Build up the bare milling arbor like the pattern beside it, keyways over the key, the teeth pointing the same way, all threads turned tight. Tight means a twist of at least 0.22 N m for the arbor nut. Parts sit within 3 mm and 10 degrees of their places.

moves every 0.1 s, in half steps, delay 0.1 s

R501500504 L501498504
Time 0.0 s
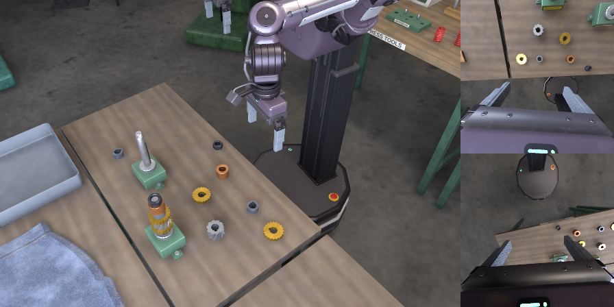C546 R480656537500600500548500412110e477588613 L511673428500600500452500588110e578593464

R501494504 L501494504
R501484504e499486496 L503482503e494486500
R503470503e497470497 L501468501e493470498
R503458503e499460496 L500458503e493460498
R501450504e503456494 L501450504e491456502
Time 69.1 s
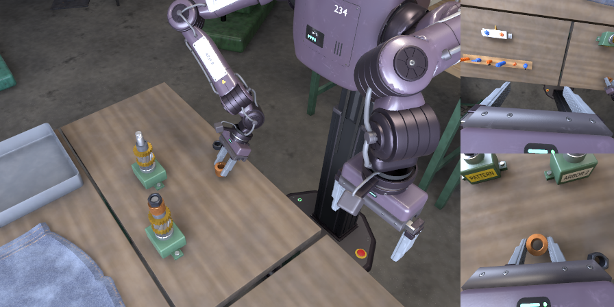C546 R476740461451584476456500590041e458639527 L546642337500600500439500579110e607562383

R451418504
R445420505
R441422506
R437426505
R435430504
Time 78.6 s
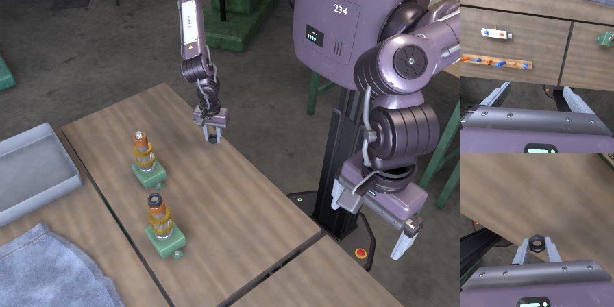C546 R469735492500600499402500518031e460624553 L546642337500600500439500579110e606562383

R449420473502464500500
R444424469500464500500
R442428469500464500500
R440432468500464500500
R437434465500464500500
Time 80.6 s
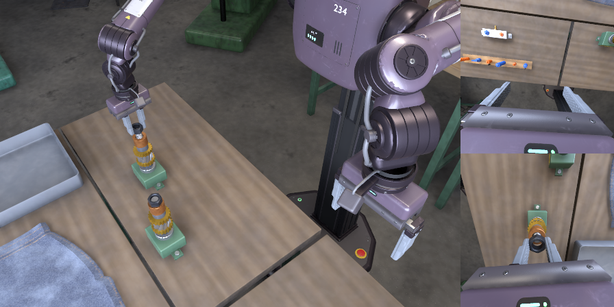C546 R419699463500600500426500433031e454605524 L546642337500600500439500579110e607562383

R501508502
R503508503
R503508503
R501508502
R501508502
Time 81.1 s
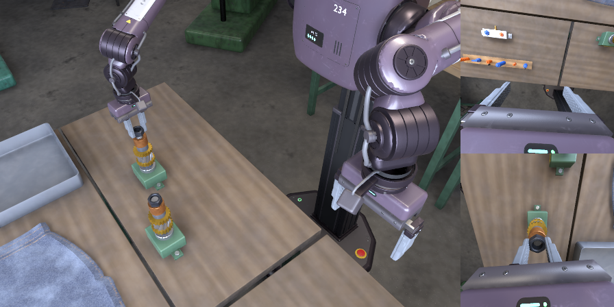C546 R419701463500600500426500433031e454606524 L546642337500600500439500579110e607562383

hold
hold
R502502500500544502500
R502502500500586502500
R502502500500600502500
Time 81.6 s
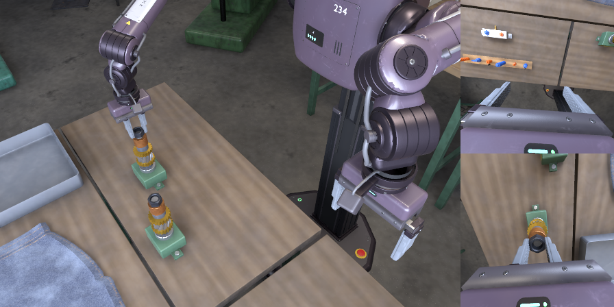C546 R419702463500600500408500460031e454608524 L546642337500600500439500579110e607562383

R502502500500602500500e500504494
R502502500500602500500
R504502501500602502500e500500492
R504502501500602500500
R504502501500602500500e500500492
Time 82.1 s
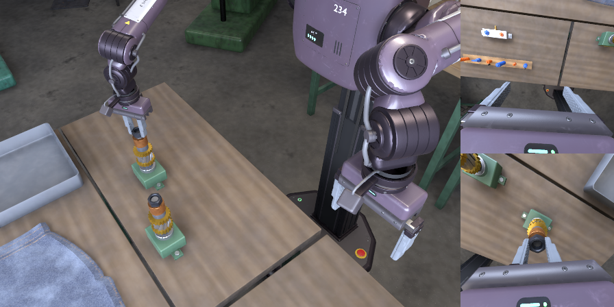C546 R419702463500600500415500553031e454609524 L546641337500600500439500579110e607562383

R504502501500602500500
R504502501500602500500e500502494
R504502501500602500500
R504502501500602500500e500498492
R504502499500600500500
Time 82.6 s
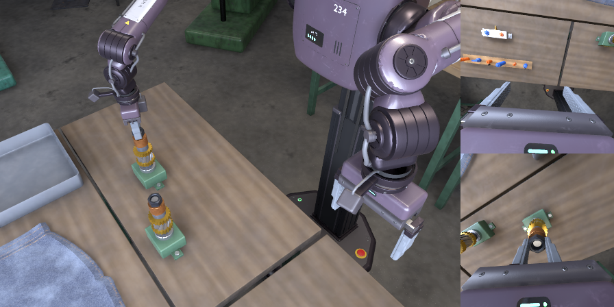C546 R419702463500600500497500600031e454609524 L546642337500600500439500579110e607562383

R504502499500600500500e500502494
R504502499500602500500e500496492
R504502499500602500500
R504502499500600500500e500502494
R504502499498600500500
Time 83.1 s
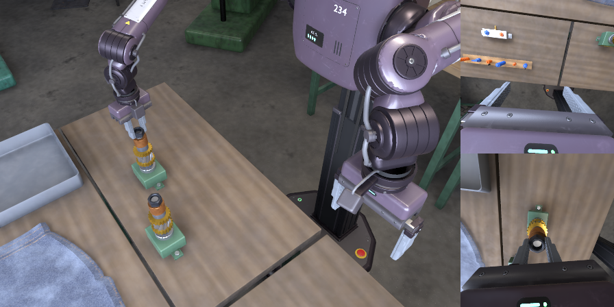C546 R419702464500600500581500559031e454609524 L546641337500600500439500579110e607562383

R504502499498602500500e500502492
R504502499500602500500
R503502497498600500500e500502494
R502502499498600500500
R502502499498602500500e500498492
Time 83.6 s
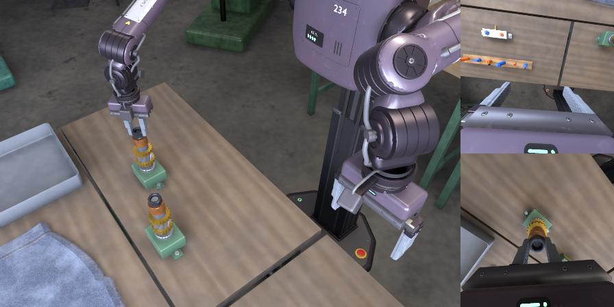C546 R419702464500600500594500467031e454610524 L546641337500600500439500579110e607562383

R502502499498602500500
R502502499498600500500e500506494
R502502499498602500500e500500492
R502502499498602500500
R502502499500594500500
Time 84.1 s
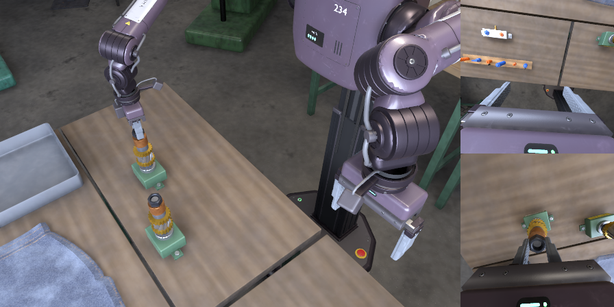C546 R419702463500600500526500403031e454610524 L546642337500600500439500579110e607562383

R502502499500558502500
R502500499498520501500
hold
hold
R500502500500500500515
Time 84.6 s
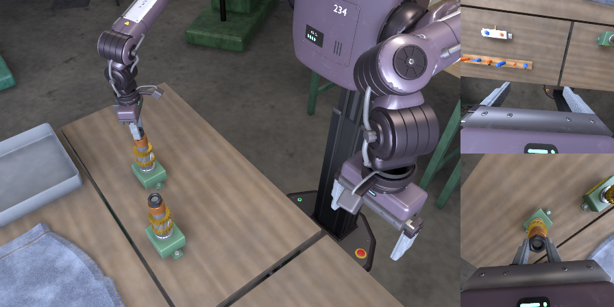C546 R419702463500600500500500400031e454611525 L546642337500600500439500579110e607562383

hold
hold
hold
R502498500
hold
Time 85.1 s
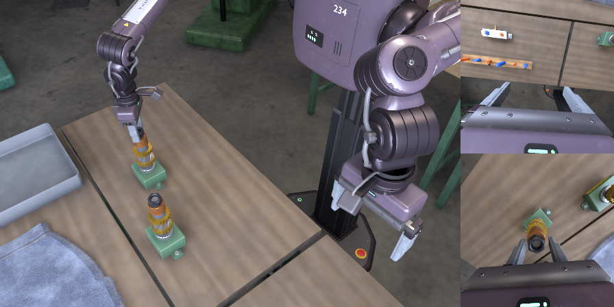C546 R419703463500600501500501400046e454612524 L546642337500600500439500579110e607562383

R503496503498476501500
R503498503498432501500e501486494
R503500503500404500500
R501498502502396500500
R500498502500396500500e501482482
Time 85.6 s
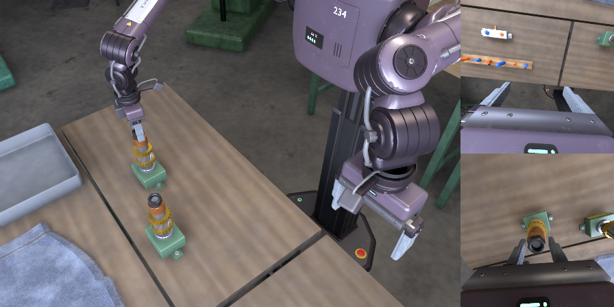C546 R419703463500600500560500420046e454608524 L546641337500600500439500579110e607562384

R502498500500396500500
R501498502500396502500
R503500503500396500500e502484482
R501498502500396500500
R501498502500396500500e501498490
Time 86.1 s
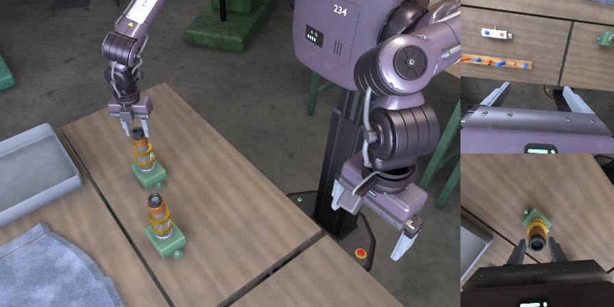C546 R419703463500600500600500508046e455602522 L546642337500600500439500579110e607562383

R503498503500396500500e499510498
R503500503500396500500
R501500502500396502500e500500492
R501498502500396502500e500504494
R501498502500396500500
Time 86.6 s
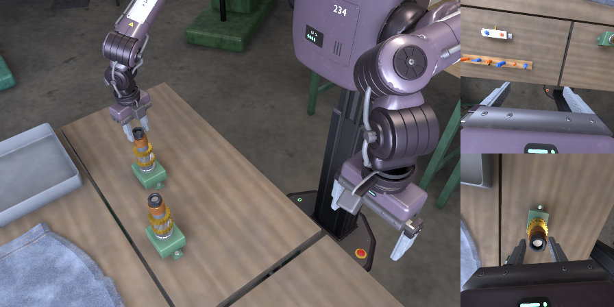C546 R419703463500600500547500588046e455603522 L546642337500600500439500579110e607562383

R501498502500396500500e499508489
R501498502500396500500
R503500503500396500500e500504494
R502498500500396502500
R501500502500396500500e500504494
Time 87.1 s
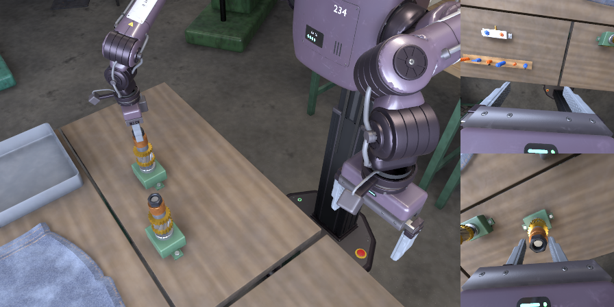C546 R419703463500600500450500587046e455603522 L546642337500600500439500579110e607562383

R501498502500396500500
R503500505500396500500e500504494
R502498500500396500500e500506494
R501498502500396500500e500504494
R501498502500396500500e500504494
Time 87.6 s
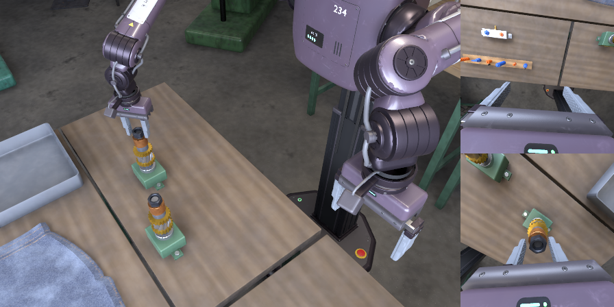C546 R419703463500600500400500504046e455603522 L546642337500600500439500579110e607562383

R501498502500396500500
R501500502500420500500
R502498500500462500500
hold
R501498502
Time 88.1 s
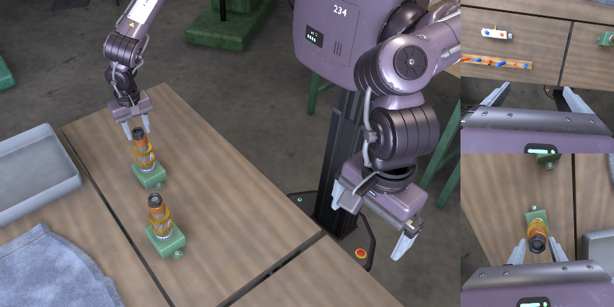C546 R419703463500600500414500449046e455602521 L546642337500600500439500579110e607562383

R501498502500502500472
hold
hold
hold
R501500502
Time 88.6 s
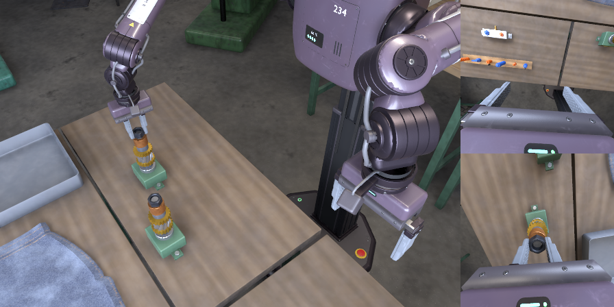C546 R419702463500600500413500450031e455602521 L546642337500600500439500579110e607562383

hold
R501500502500524502500
R501500502500568502500
R501500502500596502500
R501500502500604502500
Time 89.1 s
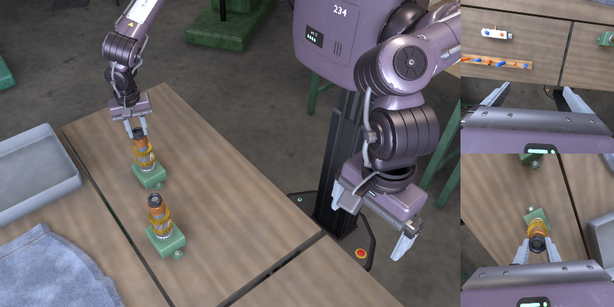C546 R419703463500600500400500492031e455604522 L546642337500600500439500579110e607562383

R503500503500604502500
R503500503500606502500
R503500503500606500500
R504500501500604500500e499506496
R506500501500604500500
